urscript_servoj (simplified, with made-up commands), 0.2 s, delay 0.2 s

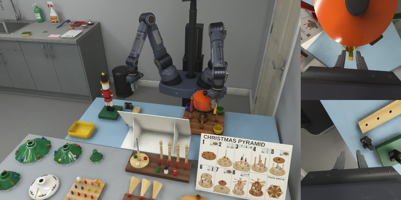R joints -42 3 -77 128 -20 42 -87, 272 -379 893, 0 0 -100, 92 -40 0, 30. L joints -43 34 -54 95 8 61 36, 472 216 961, 0 0 -100, -70 71 0, 27. Torso joints 477. Base. Camera 1764 208 1902, -78 -25 -58, -26 96 -6
right: servoj([-0.7294, 0.0574, -1.3360, 2.2259, -0.3511, 0.7263, -1.5224])
right: rq_move(186)
left: servoj([-0.7539, 0.5996, -0.9399, 1.6600, 0.1407, 1.0683, 0.6243])
left: rq_move(192)
set_torso([0.477])
set_base([0.000, 0.000, 0.0000])

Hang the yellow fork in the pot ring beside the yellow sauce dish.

right: servoj([-0.7304, 0.0563, -1.3365, 2.2262, -0.3528, 0.7264, -1.5209])
left: servoj([-0.7998, 0.5434, -0.9693, 1.5977, 0.0979, 1.1811, 0.6515])
set_base([0.000, 0.000, -0.0001])
